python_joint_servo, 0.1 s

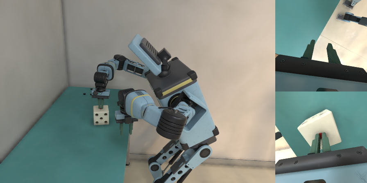R joints 135 28 -101 100 -77 84 -11, 500 -107 112, 1 0 -100, 99 -17 1, 7. L joints 152 61 -109 132 -71 88 -16, 366 255 144, 0 0 -100, -99 -11 0, 36. Torso joints 381. Base. Camera 477 1219 786, -15 -91 -39, -99 14 5
right.servo_j([2.359, 0.493, -1.767, 1.745, -1.345, 1.469, -0.186])
right.gripper.move(0.007)
left.servo_j([2.652, 1.069, -1.898, 2.312, -1.241, 1.533, -0.272])
left.gripper.move(0.036)
torso.move(0.381)
base.move(0.000, 0.000, 0.000)

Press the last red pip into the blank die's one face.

right.servo_j([2.368, 0.483, -1.767, 1.744, -1.341, 1.489, -0.178])
right.gripper.move(0.009)
left.servo_j([2.655, 1.069, -1.896, 2.312, -1.238, 1.535, -0.271])
